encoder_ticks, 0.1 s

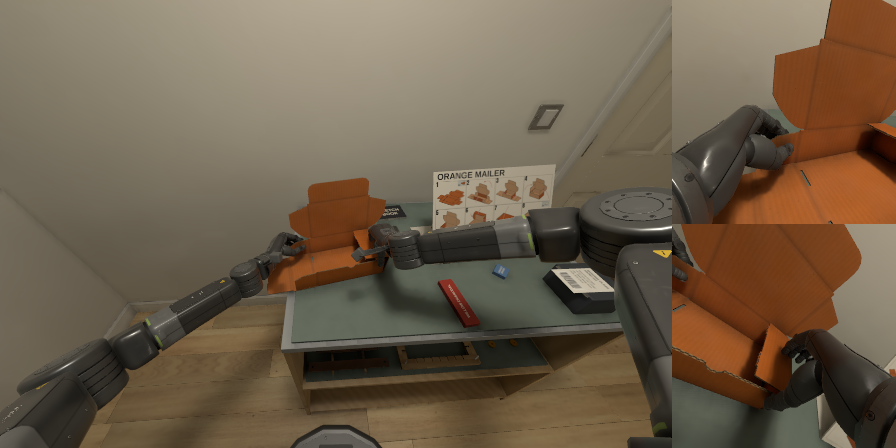R joints 100 32 -124 101 25 -51 97, 578 -126 887, 28 -3 -96, 95 16 27, 74, tips 15 -1 125, 20 87 125, 4 89 125, -12 85 122, -27 87 110. L joints 43 37 -62 84 -19 -17 123, 622 113 854, 45 -68 -59, -89 -26 -38, 0, tips 19 -44 122, 22 -56 126, 4 -51 125, -12 -47 122, -27 -47 108. Torso joints 296. Base. Head 0 38. Camera 96 0 1397, 76 0 -65, 0 -100 0
3181,2414,636,3201,2338,1472,3150,74,15,-1,125,20,87,125,4,89,125,-12,85,122,-27,87,110,2539,2471,1343,3004,1834,1852,3449,0,19,-44,122,22,-56,126,4,-51,125,-12,-47,122,-27,-47,108,296,0,0,2048,2047,2481

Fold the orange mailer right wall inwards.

3190,2379,621,3198,2344,1436,3095,75,16,-1,125,20,88,125,4,89,125,-12,84,122,-28,86,110,2537,2468,1342,3000,1832,1854,3449,0,13,-73,106,18,-28,112,4,-44,121,-11,-43,120,-27,-47,108,296,0,0,2048,2046,2480
